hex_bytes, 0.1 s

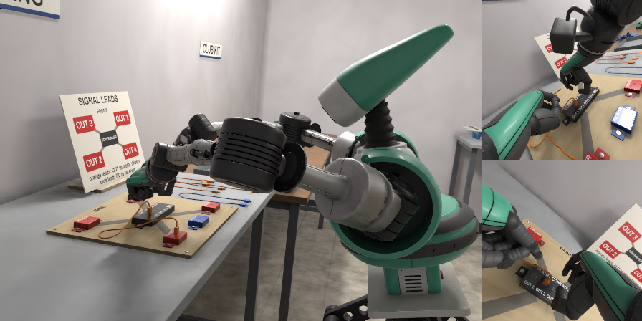R -201 349 1248, -7 100 0, -97 -6 22, 11, tips 18 28 106, 17 66 108, 7 43 74, -10 40 66, -21 39 59. L -180 335 1135, 5 91 41, 71 26 -66, 0, tips 26 -83 89, 18 -109 123, 6 -44 74, -10 -40 66, -21 -39 59. Base. Camera 419, 1 19 98, 100 -8 0

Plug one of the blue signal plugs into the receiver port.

7C57D57FE7FF7FA855DCE7FF7E880080181C7F380080080080080080080080080080D8037E97EE8207B2FFF7CD9628C57D2899812800800800800800800800800800800800800
